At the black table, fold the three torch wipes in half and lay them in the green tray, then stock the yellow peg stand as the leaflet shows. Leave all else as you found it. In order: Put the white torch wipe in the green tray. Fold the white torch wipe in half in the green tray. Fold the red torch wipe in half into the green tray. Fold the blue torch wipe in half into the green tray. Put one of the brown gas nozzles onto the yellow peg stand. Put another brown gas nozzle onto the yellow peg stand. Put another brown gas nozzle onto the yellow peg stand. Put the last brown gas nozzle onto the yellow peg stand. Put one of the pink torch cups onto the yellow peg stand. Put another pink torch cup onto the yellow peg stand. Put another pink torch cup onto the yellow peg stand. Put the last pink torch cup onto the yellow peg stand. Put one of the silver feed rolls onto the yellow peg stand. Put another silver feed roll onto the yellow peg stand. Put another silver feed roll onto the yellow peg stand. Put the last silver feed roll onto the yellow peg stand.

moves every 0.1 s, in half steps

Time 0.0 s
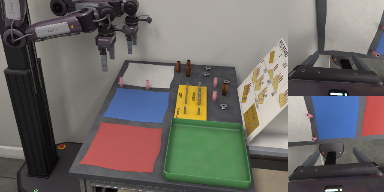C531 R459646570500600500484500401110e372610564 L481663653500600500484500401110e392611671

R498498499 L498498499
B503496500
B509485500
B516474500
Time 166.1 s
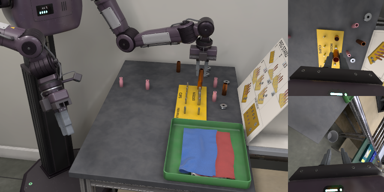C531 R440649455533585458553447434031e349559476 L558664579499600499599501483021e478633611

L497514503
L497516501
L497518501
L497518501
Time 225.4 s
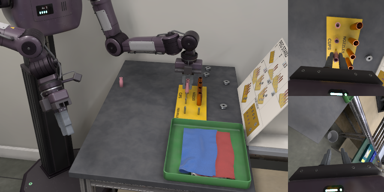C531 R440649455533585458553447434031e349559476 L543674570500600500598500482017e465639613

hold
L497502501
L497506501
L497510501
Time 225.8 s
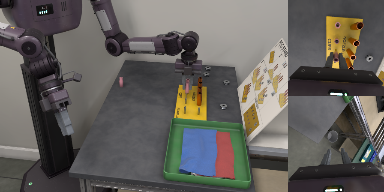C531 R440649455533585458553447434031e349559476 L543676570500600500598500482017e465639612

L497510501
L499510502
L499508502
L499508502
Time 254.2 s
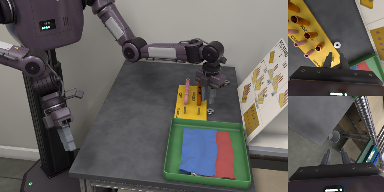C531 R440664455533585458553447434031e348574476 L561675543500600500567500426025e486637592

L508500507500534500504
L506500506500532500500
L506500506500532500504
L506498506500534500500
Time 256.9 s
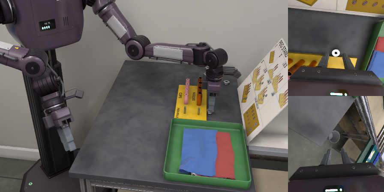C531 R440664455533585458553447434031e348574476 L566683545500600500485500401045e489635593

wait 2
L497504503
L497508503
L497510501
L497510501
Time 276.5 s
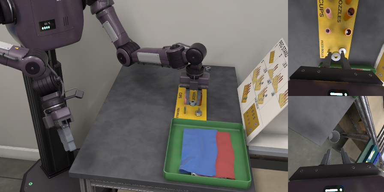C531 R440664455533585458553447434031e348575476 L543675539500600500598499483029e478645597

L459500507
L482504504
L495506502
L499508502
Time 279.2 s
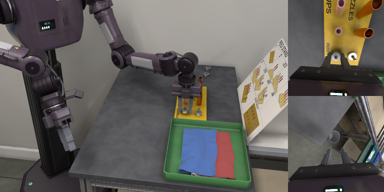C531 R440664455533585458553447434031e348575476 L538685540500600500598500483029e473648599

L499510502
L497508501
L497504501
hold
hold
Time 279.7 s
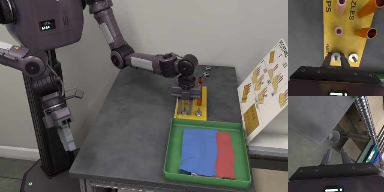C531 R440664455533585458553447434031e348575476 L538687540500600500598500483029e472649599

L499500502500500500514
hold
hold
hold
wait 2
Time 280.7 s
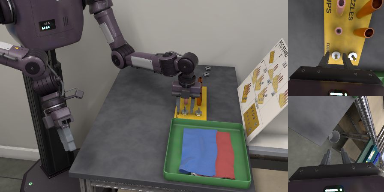C531 R440664455533585458553447434031e348575476 L538684540500600500598500483043e473648599

L499464502
L499462502
L499468502
L497478501
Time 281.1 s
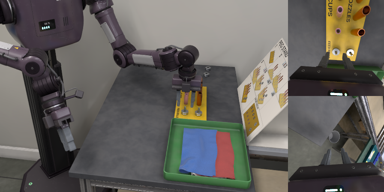C531 R440664455533585458553447434031e348575476 L538677540500600500598500483043e475647599

L497486501
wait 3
L499498502
hold
L501498503
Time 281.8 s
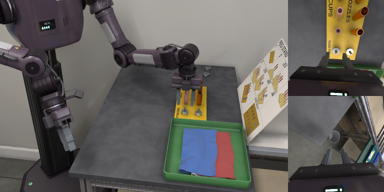C531 R440664455533585458553447434031e348575476 L538676540500600500598500483043e475647599

hold
hold
hold
L508496501
L520494498
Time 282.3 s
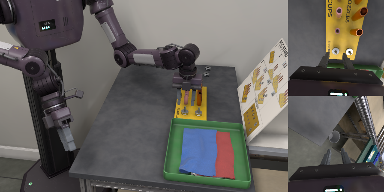C531 R440664455533585458553447434031e348575476 L539676540500600500598500483043e476647599

L530490498
L539488499500500500503
L545486499
L546486501
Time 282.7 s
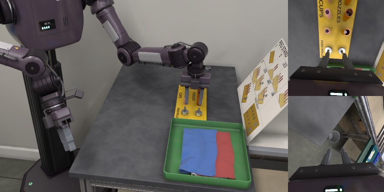C531 R440664455533585458553447434031e348575476 L547674539500600500598500483046e481642595

L549488505
L551488512
L557488524
L560490540
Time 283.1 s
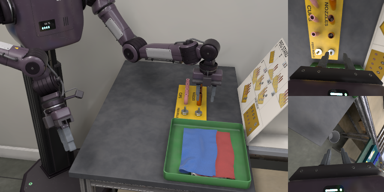C531 R440664455533585458553447434031e348575476 L559672541500600500598500483046e487636592

L555492554
L549492564
L532496571
L518498574501500498500
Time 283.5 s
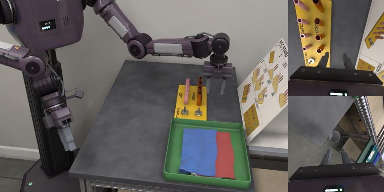C531 R440664455533585458553447434031e348575476 L570671555500600500598500483046e492634596

L513500583
L510500591
L510504597
L511506601
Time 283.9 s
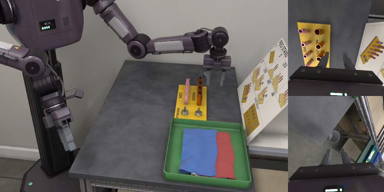C531 R440664455533585458553447434031e348575476 L573671574500600500598500482046e491639605

L511506606
L511506606
L510506603
L508506598
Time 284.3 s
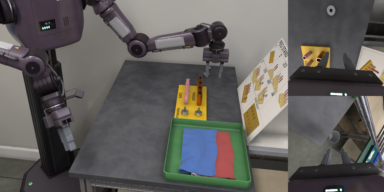C531 R440664455533585458553447434031e348575476 L576673597500600500598500482046e490641614

L506508591
L504510584
L502512573
L499512563
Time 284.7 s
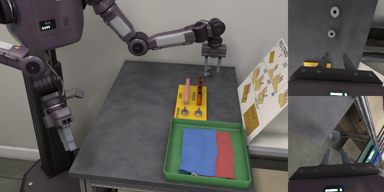C531 R440664455533585458553447434031e348575476 L578676616500600500598500482046e489642620

L495514556
L490518552
L487522544
L485524537
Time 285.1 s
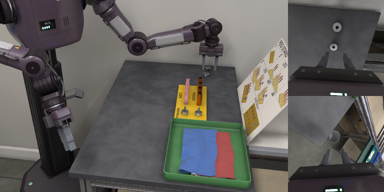C531 R440664455533585458553447434031e348575476 L576680627500600500598500483046e487643624

L489524524
L493520513
L496518505
L497516501
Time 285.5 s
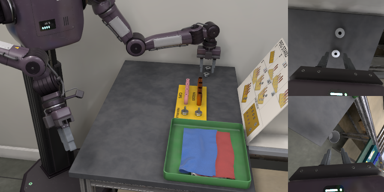C531 R440664455533585458553447434031e348575476 L575686630500600500598500482046e486644624

L498514499
L498512499
L497510501
L496508501
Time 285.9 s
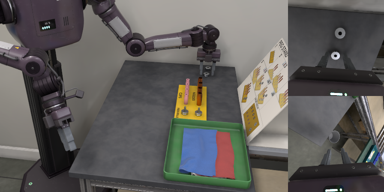C531 R440664455533585458553447434031e348575476 L575689630500600500598500483046e485644624

L496506499
L498504499
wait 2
L497498501500500500460
L497498501500500500460
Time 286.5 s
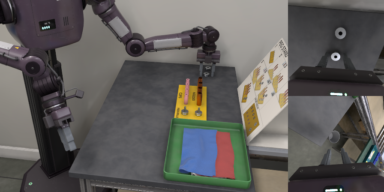C531 R440664455533585458553447434031e348575476 L575690630500600500598500483046e485644624

L497498501500500500460
hold
hold
L498498499501500498462
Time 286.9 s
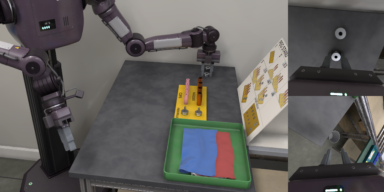C531 R440664455533585458553447434031e349575476 L575690631500600500598500483030e485644624

hold
hold
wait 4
L497490501
L497480501
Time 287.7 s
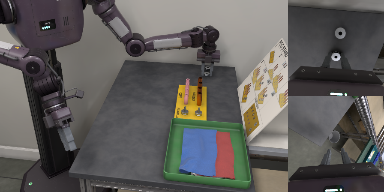C531 R440664455533585458553447434031e349575476 L575689630501600500598500483029e485645624

L497470501
L496464501
L497460501
L497462501
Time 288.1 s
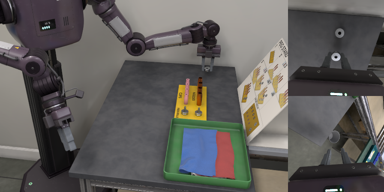C531 R440664455533585458553447434031e348575476 L575682631501600500598499483029e486644625

L498466499
L498474499499500502500
L499480497
L501486492
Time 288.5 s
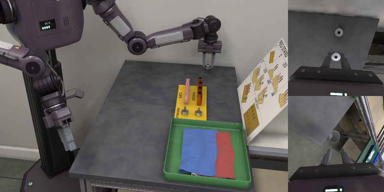C531 R440664455533585458553447434031e348575476 L575677630500600500598500483029e488643625

L504488478
L507490462
L510492446
L512492436
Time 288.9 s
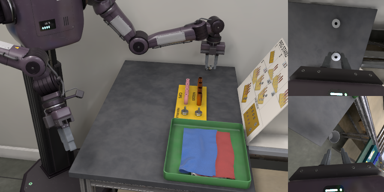C531 R440664455533585458553447434031e348575476 L578676621499600500598501483029e490641623

L510492429
L507494426
L503494427499500497500
L498496429
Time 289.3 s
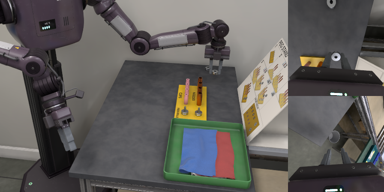C531 R440664455533585458553447434031e348575476 L580675604500600500599500483029e492639617

L492496432
L487496434
L485496433
L484498431
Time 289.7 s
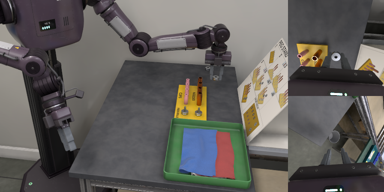C531 R440664455533585458553447434031e348575476 L578675589500600500598500483029e492639611

L483498428
L484498426
L484498424
L484496424
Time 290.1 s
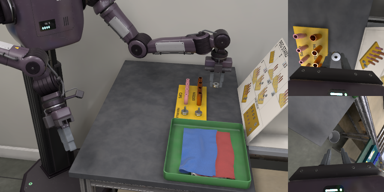C531 R440664455533585458553447434031e348575476 L575675573500600500598500483029e492638605

L484496426
L485498429
L486498431
L485498435
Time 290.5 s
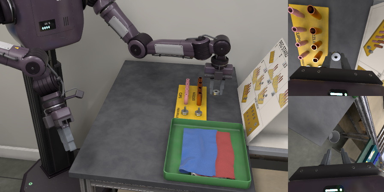C531 R440664455533585458553447434031e348575476 L572675557501600500598500483029e492635598

L483496439
L476496443
L455498446
L435500449
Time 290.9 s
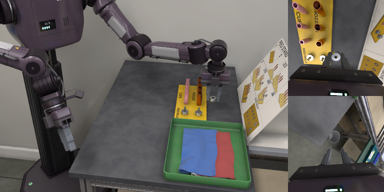C531 R440664455533585458553447434031e348575476 L565675544501600500598499483029e490634592

L425500459
L427498468499500502500e465526498
L451500483
L477504494
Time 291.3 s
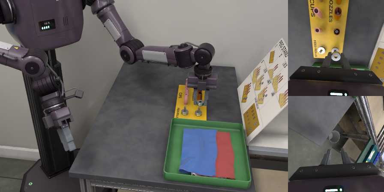C531 R440664455533585458553447434031e348574476 L552675538500600500598500483029e483640593

L492508499
L497510501
L499508502
L499504502
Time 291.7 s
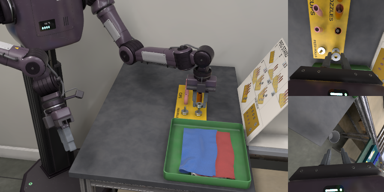C531 R440664455533585458553447434031e348574476 L552677538500600500598500483029e482640592

L499502502
hold
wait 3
L499498504
L499502504
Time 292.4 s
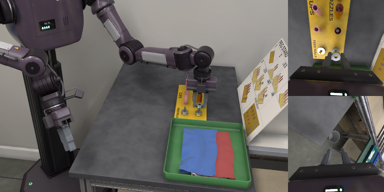C531 R440664455533585458553447434031e348574476 L552678538500600500598500483029e482640592

L497506503
L497508501
L499506502
L499506502
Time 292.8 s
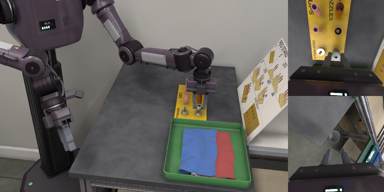C531 R440664455533585458553447434031e348574476 L552680538500600500598500483029e482641592

L497508501
L497508503
L499508504
L499508502
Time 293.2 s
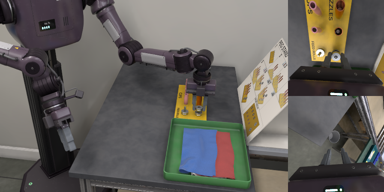C531 R440664455533585458553447434031e348574476 L552682538500600500598500483029e481641592

L497506501
L497506501
L497506501
L499504502
